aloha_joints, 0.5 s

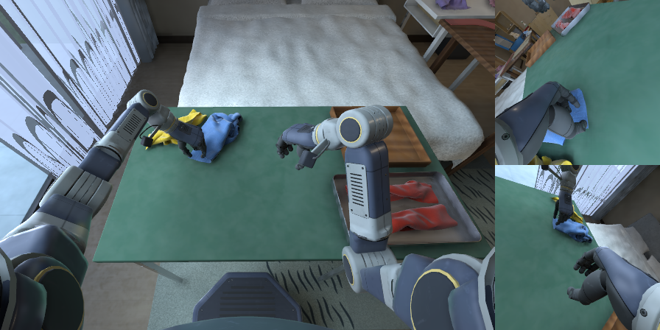R joints 22 23 -28 115 30 -101 -17, 418 -118 963, -1 0 -100, 77 64 -1, 38, tips 14 21 124, 21 73 125, 4 73 125, -13 74 122, -28 76 109. L joints 27 56 -58 38 83 -83 -95, 542 183 815, 0 0 -100, 8 100 0, 17, tips 15 -24 124, 15 -69 126, 6 -43 74, -10 -40 66, -21 -39 60. Torso joints 599. Base. Head 0 57. Camera 72 0 1451, 56 0 -83, 0 -100 0
[0.472, 0.982, -1.012, 0.664, 1.455, -1.446, -1.658, 0.18, 0.015, -0.024, 0.124, 0.015, -0.069, 0.126, 0.006, -0.043, 0.074, -0.010, -0.040, 0.066, -0.021, -0.039, 0.060, 0.389, 0.407, -0.493, 2.004, 0.532, -1.767, -0.303, 0.39, 0.014, 0.021, 0.124, 0.021, 0.073, 0.125, 0.004, 0.073, 0.125, -0.013, 0.074, 0.122, -0.028, 0.076, 0.109, 0.599, 0.000, 0.000, 0.000, -0.001, 0.999]

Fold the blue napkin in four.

[0.464, 0.979, -1.011, 0.653, 1.453, -1.440, -1.662, 0.12, 0.015, -0.029, 0.124, 0.015, -0.066, 0.125, 0.006, -0.043, 0.074, -0.010, -0.040, 0.066, -0.021, -0.039, 0.060, 0.389, 0.408, -0.493, 2.001, 0.532, -1.766, -0.303, 0.40, 0.015, 0.021, 0.124, 0.021, 0.073, 0.125, 0.004, 0.074, 0.125, -0.012, 0.074, 0.122, -0.028, 0.076, 0.109, 0.599, 0.000, 0.000, 0.000, -0.001, 0.998]
